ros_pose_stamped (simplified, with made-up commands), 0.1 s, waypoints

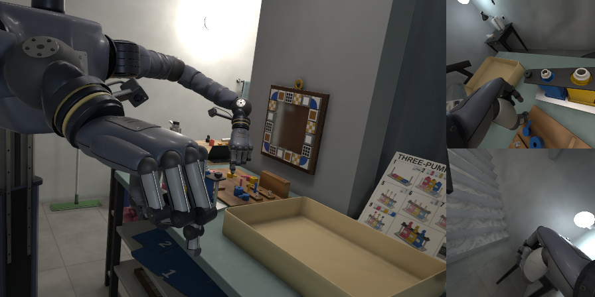R 688 -331 295, 43 1 -90, 90 -1 43, 0, tips 21 44 80, 18 47 124, 6 44 75, -10 40 66, -22 39 60. L 359 473 127, -1 -1 -100, -52 85 -1, 12, tips 15 -28 124, 15 -66 125, 6 -44 74, -10 -40 66, -21 -39 59. Base. Camera 838 -593 456, -43 88 -22, 88 46 12
right_pose: {position: {x: 0.6885, y: -0.3310, z: 0.2955}, orientation: {x: 0.691, y: 0.689, z: 0.159, w: 0.152}}
right_gripper: {position: 0.0000}
right_thumb: {thumb_x: 0.0211, thumb_y: 0.0437, thumb_z: 0.0803}
right_index: {index_x: 0.0177, index_y: 0.0470, index_z: 0.1243}
right_middle: {middle_x: 0.0058, middle_y: 0.0437, middle_z: 0.0746}
right_ring: {ring_x: -0.0103, ring_y: 0.0402, ring_z: 0.0658}
right_little: {little_x: -0.0221, little_y: 0.0390, little_z: 0.0597}
left_pose: {position: {x: 0.3595, y: 0.4727, z: 0.1270}, orientation: {x: 0.270, y: -0.963, z: 0.004, w: 0.004}}
left_gripper: {position: 0.0125}
left_thumb: {thumb_x: 0.0147, thumb_y: -0.0276, thumb_z: 0.1239}
left_index: {index_x: 0.0153, index_y: -0.0664, index_z: 0.1253}
left_middle: {middle_x: 0.0062, middle_y: -0.0438, middle_z: 0.0739}
left_ring: {ring_x: -0.0098, ring_y: -0.0400, ring_z: 0.0664}
left_little: {little_x: -0.0211, little_y: -0.0393, little_z: 0.0592}
base: {forward: 0.0000, left: 0.0000, turn_left: 0.000}

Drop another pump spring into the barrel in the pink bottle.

right_pose: {position: {x: 0.6878, y: -0.3321, z: 0.2956}, orientation: {x: 0.691, y: 0.689, z: 0.159, w: 0.152}}
right_thumb: {thumb_x: 0.0211, thumb_y: 0.0439, thumb_z: 0.0800}
right_index: {index_x: 0.0176, index_y: 0.0472, index_z: 0.1239}
right_ring: {ring_x: -0.0103, ring_y: 0.0402, ring_z: 0.0657}
right_little: {little_x: -0.0225, little_y: 0.0383, little_z: 0.0600}
left_pose: {position: {x: 0.4013, y: 0.5311, z: 0.0956}, orientation: {x: 0.275, y: -0.961, z: 0.016, w: -0.004}}
left_gripper: {position: 0.0123}
left_thumb: {thumb_x: 0.0148, thumb_y: -0.0275, thumb_z: 0.1239}
left_index: {index_x: 0.0147, index_y: -0.0658, index_z: 0.1251}
left_middle: {middle_x: 0.0061, middle_y: -0.0439, middle_z: 0.0741}
left_ring: {ring_x: -0.0099, ring_y: -0.0398, ring_z: 0.0665}
left_little: {little_x: -0.0208, little_y: -0.0393, little_z: 0.0589}
